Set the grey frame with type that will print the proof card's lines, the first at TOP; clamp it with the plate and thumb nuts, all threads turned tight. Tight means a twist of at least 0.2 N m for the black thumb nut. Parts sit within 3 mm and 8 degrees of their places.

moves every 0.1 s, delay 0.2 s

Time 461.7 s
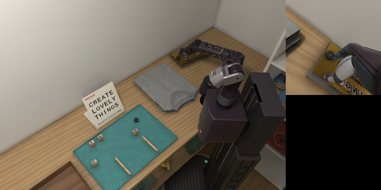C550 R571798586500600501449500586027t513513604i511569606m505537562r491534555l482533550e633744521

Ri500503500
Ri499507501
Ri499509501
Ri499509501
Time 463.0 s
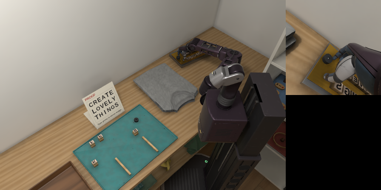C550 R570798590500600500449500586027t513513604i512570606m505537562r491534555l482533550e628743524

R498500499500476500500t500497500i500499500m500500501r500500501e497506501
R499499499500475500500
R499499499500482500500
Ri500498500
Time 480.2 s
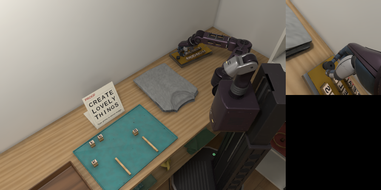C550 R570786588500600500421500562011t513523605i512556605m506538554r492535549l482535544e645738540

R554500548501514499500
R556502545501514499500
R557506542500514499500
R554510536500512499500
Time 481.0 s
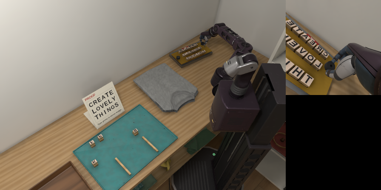C550 R610789620500600500445500583011t513523604i512556605m506538554r492535549l482535544e647741538

R504502502501501500500
hold
Rt502508498
hold
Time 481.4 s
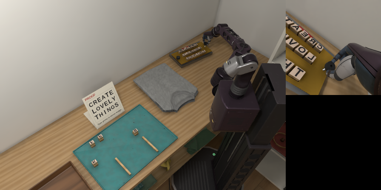C550 R616792623500600500449500586011t511523604i512556605m506538554r492536548l482535544e645743539

hold
hold
R498499498
hold
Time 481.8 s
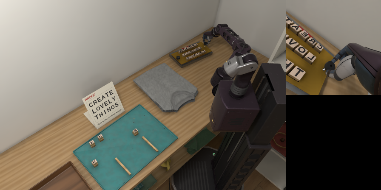C550 R616792623500600501449499586011t512523604i512556605m506538554r492536548l482535544e645743539

hold
hold
R499500499
R500502498
R500504497
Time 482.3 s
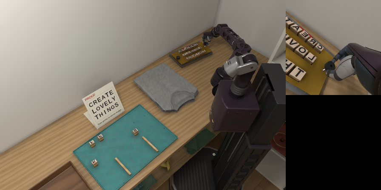C550 R616792623500600501449499586011t512523604i512556605m506538554r492536548l482535544e645743539

R500505497
R500505498
R499505499
R499505499
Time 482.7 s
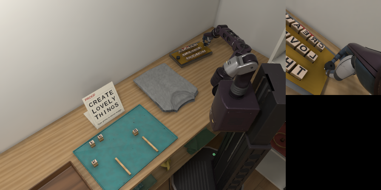C550 R616794623500600501449499586011t512523604i512556605m506538554r492536548l482535544e646744539

R498505499
R499504499
R499504499
R499504498
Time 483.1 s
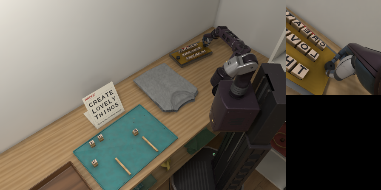C550 R616796623500600501449499586011t512523604i512556605m506538554r492536548l482535544e645745539

R499499499
hold
R499499499
hold
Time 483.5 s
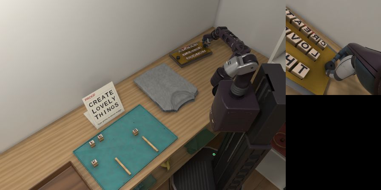C550 R616797623500600501449499586011t512523604i512556605m506538554r492536548l482535544e645746539

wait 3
R499499498t500506499i501494499
R499499496499500499500t500502500i500498500
R500499495t500499500i500501500
R502499494t500496500i500502500
R503499493500500500500t500494500i500503500
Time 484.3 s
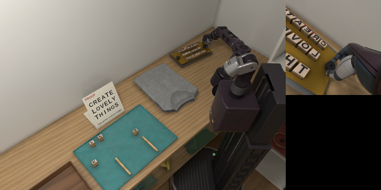C550 R616797622500600500449500586012t512523604i512558605m506538554r492536548l482535544e645745539

R503500494t501492500i501505499m500499504r500500502l500499502
R508500496i501504499m500500505r500500503l500498503
R513500498t500496500m500500505r500500504l500499502
R515500495i501499500m500500505r500498505l501499503
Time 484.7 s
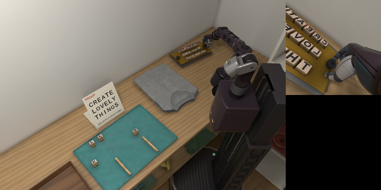C550 R618797621500600500449500586022t513517604i512566605m506537556r492536549l482534545e647745537

R513500490r500498503l501499502
R507499484i501495500r500499503l501499502
R500498482i501494500l500500501
R491499483i501492500
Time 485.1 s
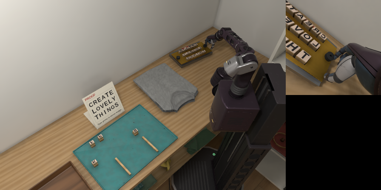C550 R623797619500600500449500586027t512514604i512571605m506537561r492534554l482532548e650745535

R484499486i502492501l500500501
R479500494i502496501l500500501
R480500502
R485500509i501502500
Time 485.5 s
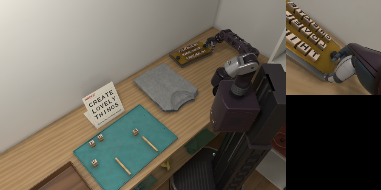C550 R622796614500600500450500586023t512514604i512562605m506537562r492534555l482532549e655744531

R490499513i500506500
R499500515i499506500
R506499515i498508501
R514499511i498509501
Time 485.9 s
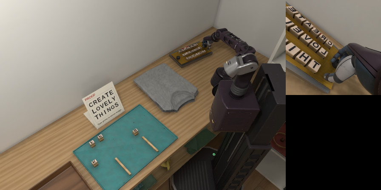C550 R616797617500600499449501586021t512514604i515559605m506537562r492534555l482532550e651744535

R518500505i498505500
R517500496
R513499490i499498499
R506499485i499496500
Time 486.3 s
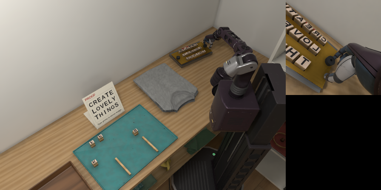C550 R621797621500600500449500586027t512514604i513570606m506537562r492534555l482532550e648745537

R499499483i500495500
R492499483i501494500
R485499486i502492500
R478499493i502494500
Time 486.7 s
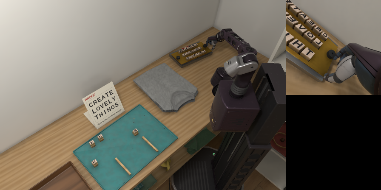C550 R624797616501600500450500587027t512514604i510571605m506537562r492534555l482532550e653745533

R478500501
R483501509i501503501
R490500514i501506501
R499500516i500509501
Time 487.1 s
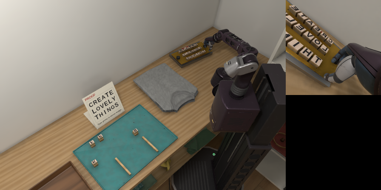C550 R617797614500600500449500586021t512514604i513558605m506537562r492534555l482532550e654744532

R506500516i499511501
R513500511i498509500
R517500505
R516499496i498500500
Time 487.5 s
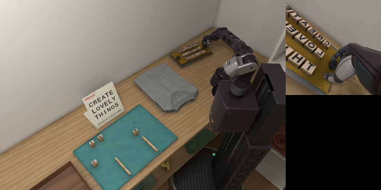C550 R617797620500600500449500586026t512514604i514568606m506537562r492534555l482532550e648745536

R512499490i499498500
R506499485i499497500
R499499483i500495500
R492499483i501493500
